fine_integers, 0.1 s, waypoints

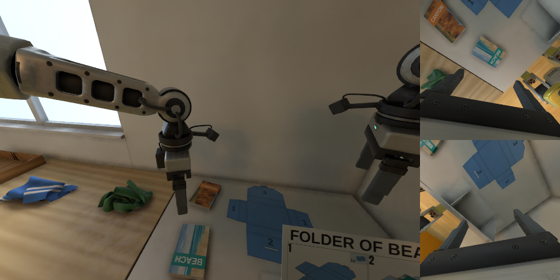R 430 -244 340, 8 -4 -100, 91 -41 9, 101. L 395 146 269, 0 0 -100, -92 -40 0, 110. Base. Camera 130 19 533, 89 18 -41, 20 -98 0
42962,-24429,33963,25751,16581,727,10100,39534,14637,26898,-26312,17164,68,11000,0,0,0

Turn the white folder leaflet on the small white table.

42651,-24655,33743,26804,14582,654,10100,39726,14468,25685,-27484,15187,23,11000,-48,0,-5
